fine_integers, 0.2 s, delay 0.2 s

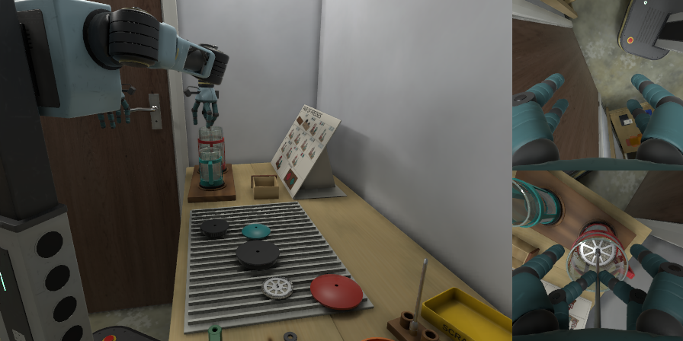R 576 -57 982, -7 3 -100, 43 90 -1, 78, tips 19 -47 131, 19 47 131, -19 8 128, -19 -8 128. L 382 204 999, 0 0 -100, -97 -26 0, 80, tips 19 48 131, 19 -48 131, -19 -48 131, -19 48 131. Base. Camera -470 -758 1201, 86 40 -32, 42 -91 -1
57603,-5691,98179,-6755,-29862,-195,7803,1883,-4734,13108,1857,4689,13130,-1857,810,12825,-1857,-820,12820,38249,20390,99906,-24916,19089,13,7986,1902,4805,13124,1857,-4801,13133,-1857,-4809,13147,-1857,4818,13141,0,0,0

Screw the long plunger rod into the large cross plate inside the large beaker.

57584,-5681,93891,-6745,-29827,-186,7845,1880,-4669,13106,1857,4651,13123,-1857,-537,12137,-1857,519,12134,38304,20385,99891,-24914,19088,42,8043,1904,4822,13123,1857,-4831,13123,-1857,-4844,13143,-1857,4804,13134,0,6,1
